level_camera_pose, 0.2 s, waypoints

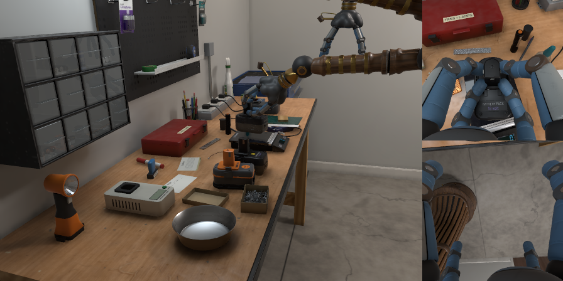R 567 170 1590, -5 100 2, 93 4 36, 195, tips 0 -110 179, 109 0 179, 0 109 179, -109 0 179. L 146 356 1448, -66 61 44, 4 -56 83, 33, tips 0 27 178, 25 -5 176, 3 -26 177, -25 3 177. Camera 520, -1 32 95, 100 5 0
R642543647495600502593504536195t500500500i500500500m500500500r500500500 L537589612434561544504444583033t500500500i500500500m500500500r500500500

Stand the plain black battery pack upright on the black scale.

L537590612434561544504444583018t500479488i476520485m485527483r524482484
